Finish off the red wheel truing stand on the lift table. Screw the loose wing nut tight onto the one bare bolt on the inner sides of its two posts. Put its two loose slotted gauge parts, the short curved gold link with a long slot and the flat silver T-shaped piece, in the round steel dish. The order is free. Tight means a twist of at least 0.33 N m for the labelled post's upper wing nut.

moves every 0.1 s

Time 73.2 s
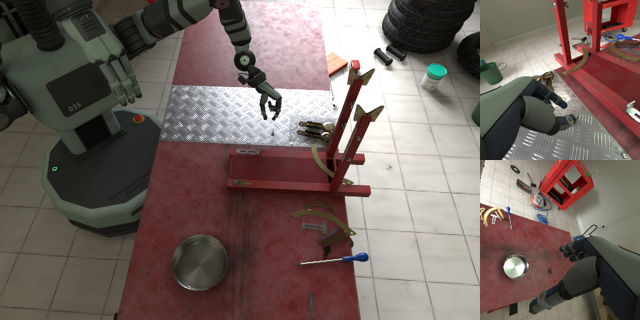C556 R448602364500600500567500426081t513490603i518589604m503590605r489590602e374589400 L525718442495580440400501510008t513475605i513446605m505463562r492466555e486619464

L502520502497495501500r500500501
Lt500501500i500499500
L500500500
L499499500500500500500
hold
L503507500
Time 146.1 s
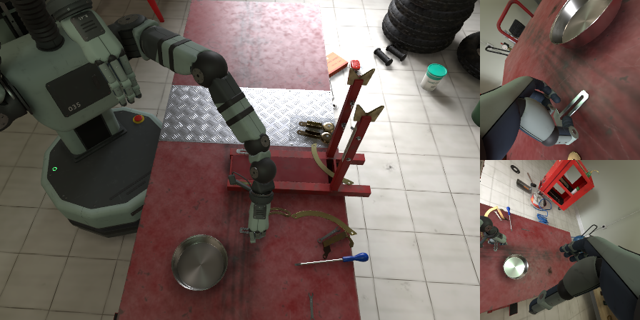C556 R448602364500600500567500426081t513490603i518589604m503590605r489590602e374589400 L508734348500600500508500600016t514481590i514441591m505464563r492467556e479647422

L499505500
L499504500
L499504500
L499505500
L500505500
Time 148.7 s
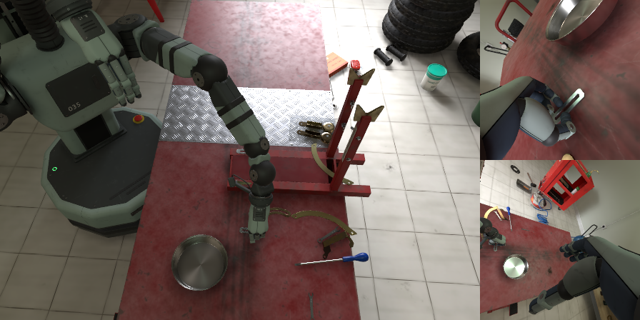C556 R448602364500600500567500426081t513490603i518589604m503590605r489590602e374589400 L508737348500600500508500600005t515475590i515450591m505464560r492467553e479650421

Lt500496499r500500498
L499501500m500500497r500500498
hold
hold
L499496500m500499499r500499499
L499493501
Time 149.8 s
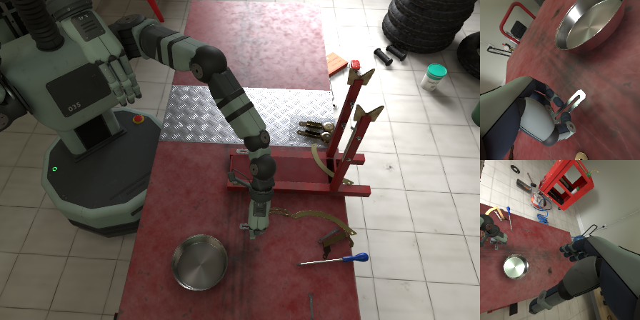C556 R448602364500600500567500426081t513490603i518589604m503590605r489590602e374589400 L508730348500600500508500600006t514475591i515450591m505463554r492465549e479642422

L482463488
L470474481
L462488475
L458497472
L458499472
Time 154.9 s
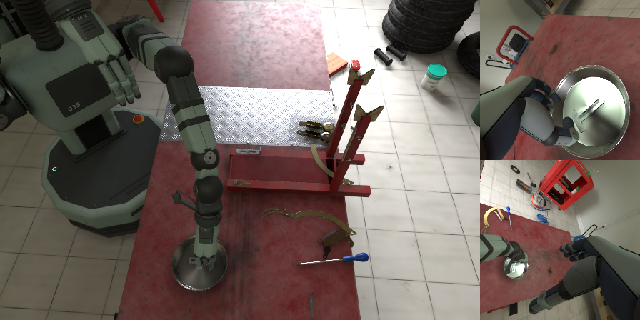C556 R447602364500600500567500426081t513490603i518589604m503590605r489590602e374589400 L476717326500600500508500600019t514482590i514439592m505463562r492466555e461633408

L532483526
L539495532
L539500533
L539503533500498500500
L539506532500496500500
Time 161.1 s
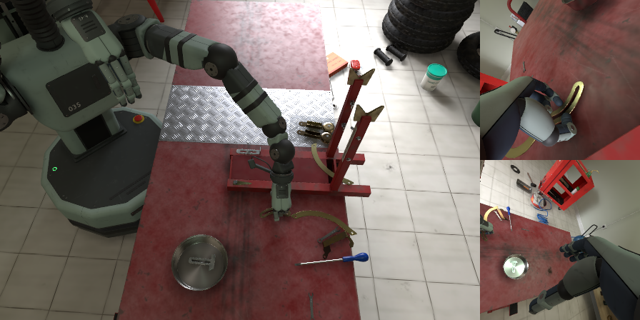C556 R448602364500600500567500426081t513490603i518589604m503590605r489590602e374589400 L525735364500600500497500600008t515476591i515448592m505463554r492465549e486649431

L499487500
L499478500
L497469499
L491460493
L482459487
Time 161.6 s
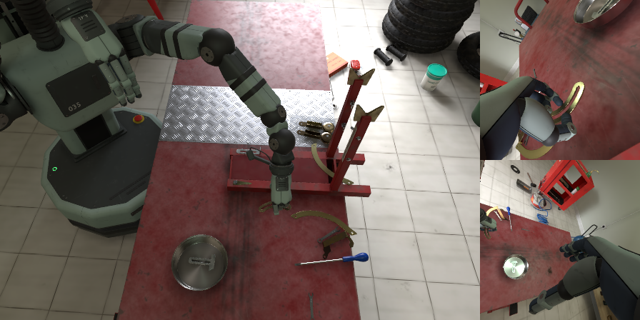C556 R448602364500600500567500426081t513490603i518589604m503590605r489590602e374589400 L523721362500600500497500600008t515476591i515448592m505463554r492465549e484638431

L471468478
L463480472
L458488468
L457489467
L457492467
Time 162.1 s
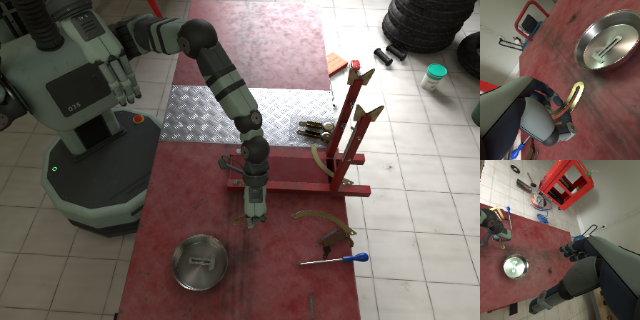C556 R448602364500600500567500426081t513490603i518589604m503590605r489590602e374589400 L503712347500600500497500600008t515476591i515448592m505463554r492465549e474626424

L457496467
L457501467
L457505467
L459509467
L460513468
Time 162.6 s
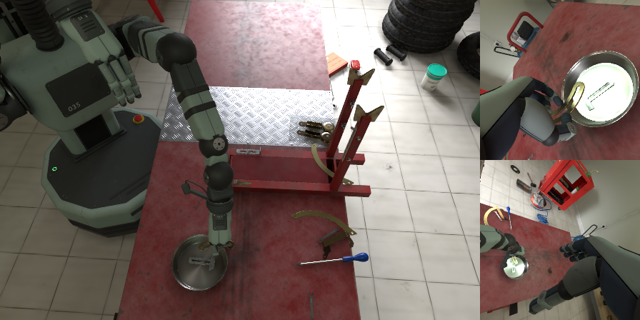C556 R447602364500600500567500426081t513490603i518589604m503590605r489590602e374589400 L481715330500600500497500600008t515476591i515448592m505463554r492465549e462627412

L467523474
L475533481
L486533490
L495525497
L500513501
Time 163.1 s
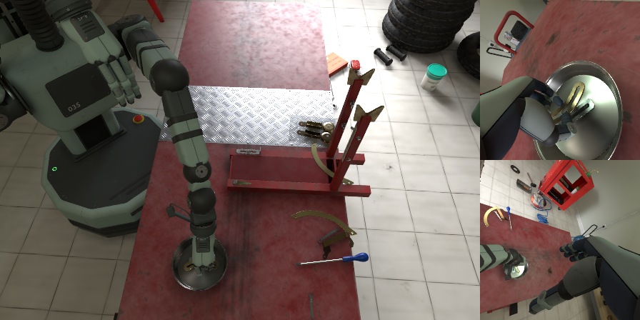C556 R447602364500600500567500426081t513490603i518589604m503590605r489590602e374589400 L472729323500600500497500600008t515476591i515448592m505463554r492465549e457639404

L500504501
hold
Lt499497499r500499499
hold
hold
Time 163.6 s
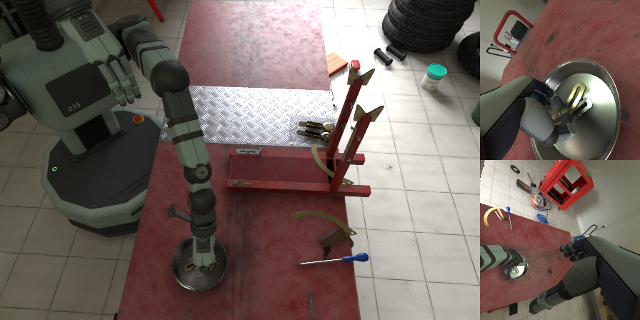C556 R447602364500600500567500426081t513490603i518589604m503590605r489590602e374589400 L472730323500600500497500600008t514476591i515448592m505463554r492464548e458640404

hold
L500499501
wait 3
L500500500
L500502500
L500504500
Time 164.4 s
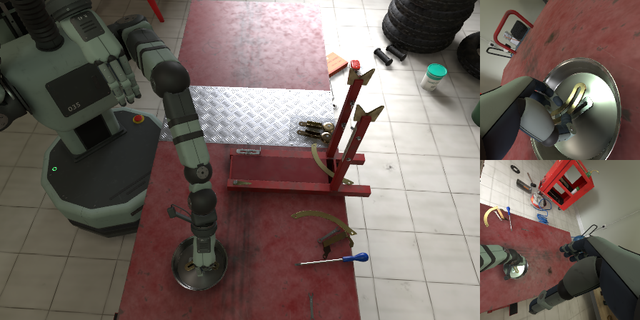C556 R447602364500600500567500426081t513490603i518589604m503590605r489590602e374589400 L473730324500600500497500600008t514476591i515448592m505463554r492464548e458641404

L500505500
L500505500
L500505500
L500504500
L499499501
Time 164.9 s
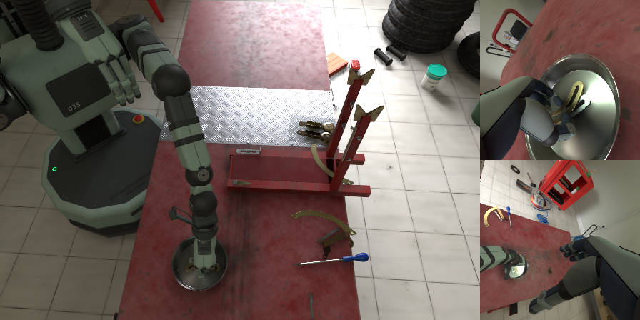C556 R447602364500600500567500426081t513490603i518589604m503590605r489590602e374589400 L473733323500600500497500600008t514476591i515448592m505463554r492464548e458643404

hold
hold
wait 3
Lt500498498i501504498
Lt500499499i500501499
Lt500501500i500499500
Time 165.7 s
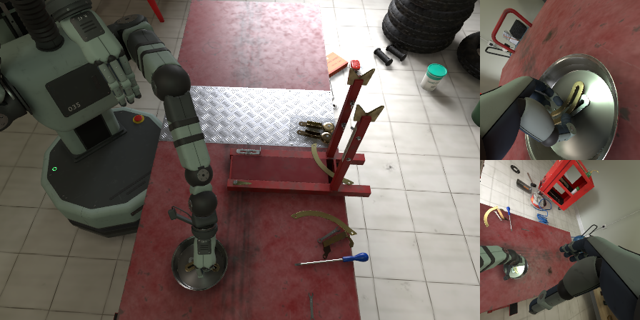C556 R447602364500600500567500426081t513490603i518589604m503590605r489590602e374589400 L473733323500600500497500600008t514476591i515448592m505463554r492464548e458643404

hold
Lt500502500i500499500
Lt500503500i499495500m500500503r500501502
Lt500506501i499492500m500500505r500501504
Lt500505500m500500505r500501505
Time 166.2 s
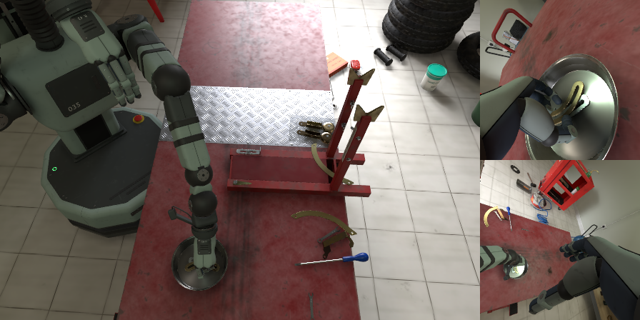C556 R447602364500600500567500426081t513490603i518589604m503590605r489590602e374589400 L473732323500600500497500600015t514480591i514443592m505463557r492465550e458643404

Lt500502500m500500505r500501504
Lt500500499r500501503
Lr500501502
hold
Lr500500501
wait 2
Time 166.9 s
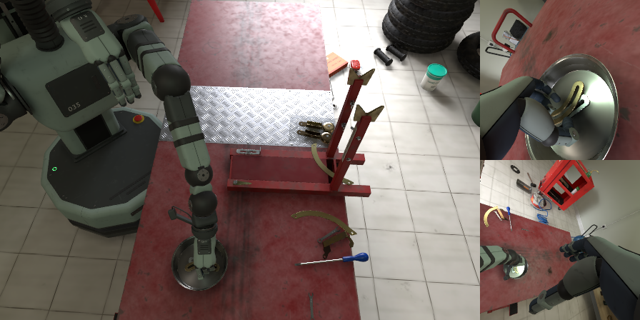C556 R447602364500600500567500426081t513490603i518589604m503590605r489590602e374589400 L473732323500600500497500600019t514482590i514439592m505463562r492466555e458643404

L499486501
L499471501
L499456502
L499451504
L499449509
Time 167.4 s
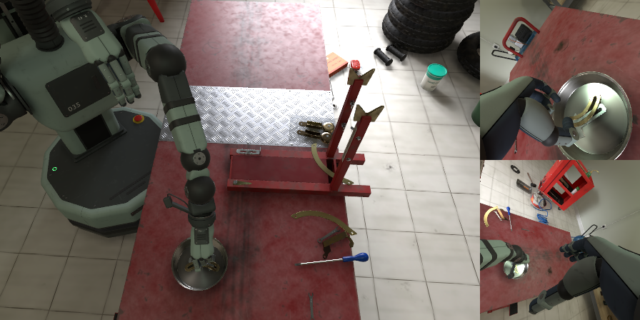C556 R447602364500600500567500426081t513490603i518589604m503590605r489590602e374589400 L473715324500600500497500600019t514482590i514439592m505463562r492466555e456631407

L498451514
L497460514
L497473510
L499486506
hold
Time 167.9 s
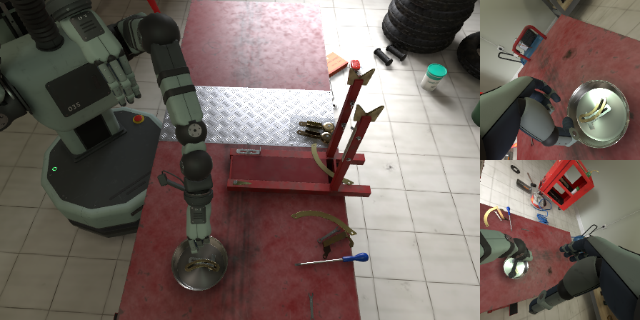C556 R447602364500600500567500426081t513490603i518589604m503590605r489590602e374589400 L472700330500600500497500600019t514482590i514439592m505463562r492466555e454616414

hold
hold
hold
hold
hold
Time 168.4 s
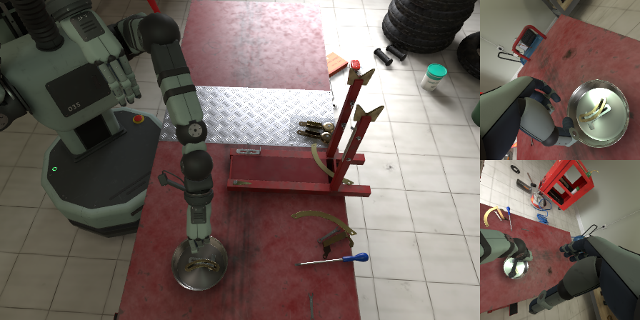C556 R447602364500600500567500426081t513490603i518589604m503590605r489590602e374589400 L472700330500600500497500600019t514482590i514439592m505463562r492466555e454616414

hold
hold
hold
hold
hold
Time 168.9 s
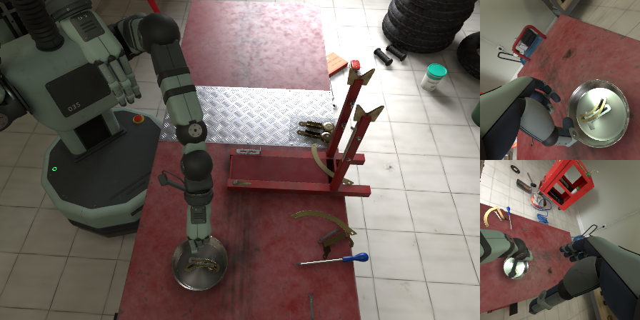C556 R447602364500600500567500426081t513490603i518589604m503590605r489590602e374589400 L472700330500600500497500600019t514482590i514439592m505463562r492466555e454616414

done
